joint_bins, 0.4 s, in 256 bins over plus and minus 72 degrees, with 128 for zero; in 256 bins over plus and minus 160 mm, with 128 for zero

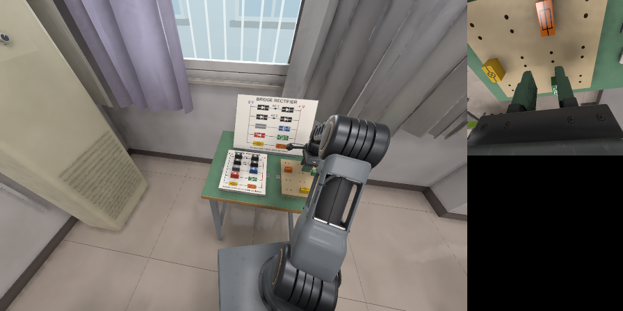R joints 29 36 96 0 48 -104, 487 -233 913, 0 1 -100, 96 -27 0, 30. Torso joints 501. Base. Camera 19 158 1529, 68 -7 -73, -10 -99 0

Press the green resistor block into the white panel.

138 138 115 128 131 118 82 128 128 128 128
